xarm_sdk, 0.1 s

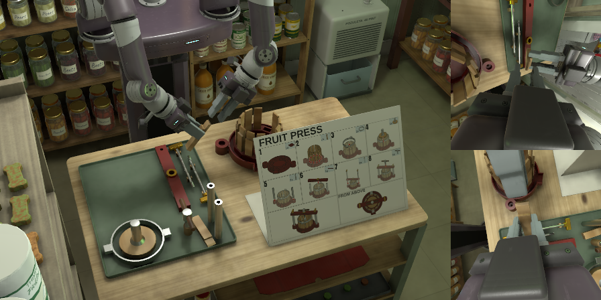R 430 0 1032, 5 63 -77, 100 -2 5, 23. L 429 59 1076, 4 -63 -78, -14 -78 62, 24. Base. Camera 1648 -334 2173, -68 23 -69, 32 95 1
right.set_servo_cartesian([429.9, -0.5, 1032.4, 176.4, -39.2, 91.3])
right.set_gripper_position(212)
left.set_servo_cartesian([428.7, 59.2, 1075.8, 141.7, -6.6, -4.7])
left.set_gripper_position(217)
base.move(0.0, 0.0, 0.0)

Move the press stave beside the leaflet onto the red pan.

right.set_servo_cartesian([430.0, -0.6, 1032.4, 176.4, -39.2, 91.2])
right.set_gripper_position(0)
left.set_servo_cartesian([427.4, 47.9, 1064.2, 141.4, -6.5, -4.9])
